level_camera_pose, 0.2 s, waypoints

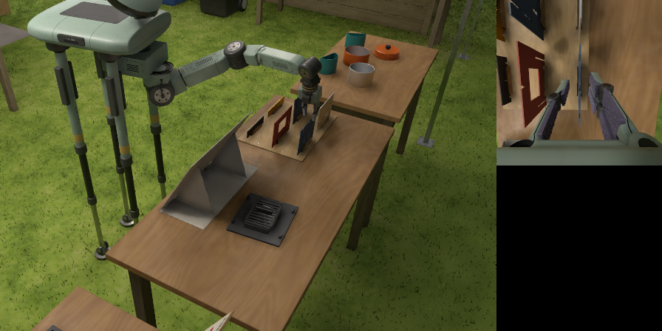R 296 1016 1726, 14 96 26, 88 0 -48, 34. Base. Camera 1183, 2 60 80, 100 -3 0
R574754681514596526588500452034 B500500500

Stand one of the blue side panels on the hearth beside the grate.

R573758681514596526588500452034
